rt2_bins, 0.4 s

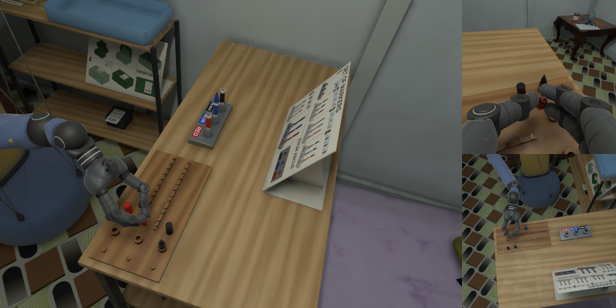R 858 -327 89, 78 -28 -56, -35 -94 -1, 3, tips 0 -11 176, 15 10 177, -15 19 178. Base. Camera 1149 -723 886, -12 64 -76, 96 28 8

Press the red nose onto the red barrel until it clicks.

0 138 196 148 129 133 150 255 128 128 128 128 128 128 128 128 128 128 128 128
